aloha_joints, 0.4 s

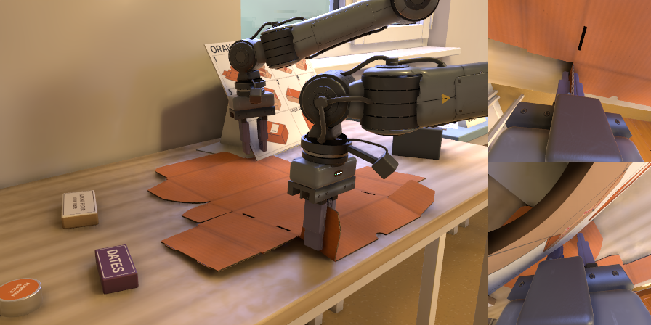R joints 35 -13 -7 39 26 -80 47, 573 -111 820, -8 1 -100, -85 -52 6, 30. L joints -8 0 11 96 -21 -85 -22, 384 297 805, 4 1 -100, -53 -85 -4, 7. Torso joints 633. Base. Camera 326 965 1133, 23 -92 -30, -97 -24 0
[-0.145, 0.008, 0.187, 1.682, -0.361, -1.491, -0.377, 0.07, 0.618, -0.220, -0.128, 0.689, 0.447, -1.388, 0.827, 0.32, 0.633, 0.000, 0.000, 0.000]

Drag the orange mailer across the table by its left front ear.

[-0.147, -0.002, 0.199, 1.685, -0.360, -1.483, -0.375, 0.00, 0.487, -0.177, -0.203, 0.907, 0.386, -1.450, 0.646, 0.00, 0.633, 0.000, 0.000, 0.000]
